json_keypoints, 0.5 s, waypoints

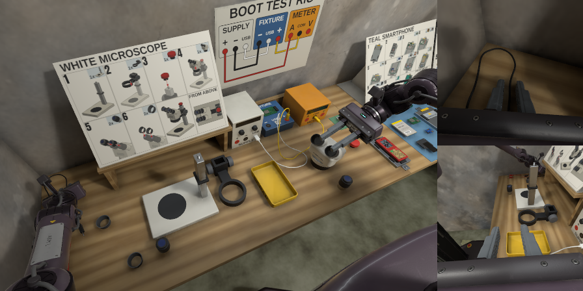R 424 -251 238, -3 91 -41, 100 3 0, 34. L 735 542 16, 79 21 -58, 26 -96 1, 19. Base. Camera 129 204 762, 60 -24 -77, -38 -92 -1
{"right": {"points": [427.4, -360.4, 286.9, 396.8, -251.8, 237.9, 451.1, -250.1, 237.9]}, "left": {"points": [640.5, 516.8, 85.0, 740.2, 523.2, 15.6, 730.0, 560.9, 15.4]}, "base": [0.0, 0.0, 0.000]}

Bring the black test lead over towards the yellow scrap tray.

{"right": {"points": [427.8, -360.5, 286.7, 397.2, -251.9, 237.7, 451.5, -250.2, 237.7]}, "left": {"points": [640.5, 515.9, 84.3, 737.9, 532.1, 15.3, 732.7, 551.4, 15.3]}, "base": [0.0, -0.2, 0.000]}
